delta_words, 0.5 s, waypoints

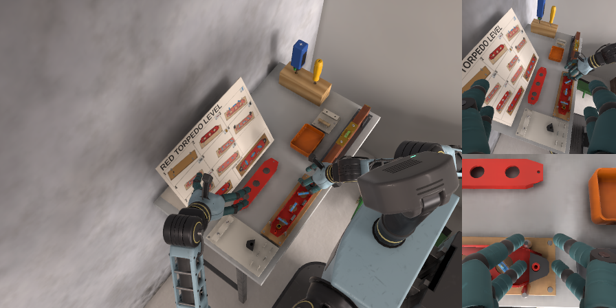R 224 1364 646, -42 86 30, 59 1 81, 33, tips 19 -24 131, 19 24 131, -19 24 131, -19 -24 131. L -57 1024 456, 33 63 70, 93 -9 -35, 112, tips 19 66 131, 19 -66 131, -19 -66 131, -19 66 131. Base. Camera 2204, -3 88 48, 100 3 0

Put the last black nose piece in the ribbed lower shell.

R left 32 up 26 near 30 tipnear 2 ccw 5 tipright 4 open 5t500498500i500503500m500503500r500497500 L right 0 B500500500
